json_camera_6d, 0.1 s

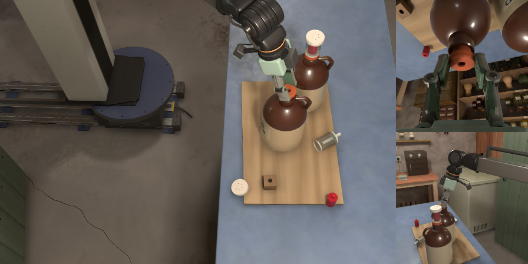R 219 -107 1135, 38 58 72, 41 -80 43, 36. Base. Camera 1173, -7 -50 -86
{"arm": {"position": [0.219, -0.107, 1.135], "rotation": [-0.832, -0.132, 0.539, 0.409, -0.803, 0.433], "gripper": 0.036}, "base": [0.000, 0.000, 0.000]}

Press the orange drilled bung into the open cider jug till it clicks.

{"arm": {"position": [0.220, -0.098, 1.149], "rotation": [-0.831, -0.132, 0.540, 0.409, -0.803, 0.433], "gripper": 0.027}, "base": [0.000, 0.000, 0.000]}
